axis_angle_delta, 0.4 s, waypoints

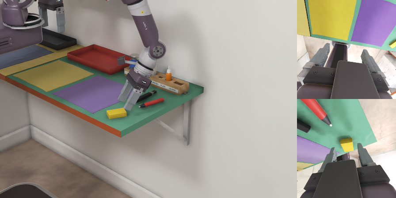R 292 -417 47, -43 25 -86, -48 -88 -1, 62. L 285 -36 253, 0 0 -100, 0 -100 0, 94. Base. Camera -726 -1430 767, 67 59 -44, 66 -75 0

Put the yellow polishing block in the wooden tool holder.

right position: -1.6 0.7 -2.8; rotation: 0.67 -0.74 0.05 0.5
left position: 0.0 0.0 0.0; rotation: 0.28 -0.96 -0.06 0.1
base: 0.0 0.0 0.0
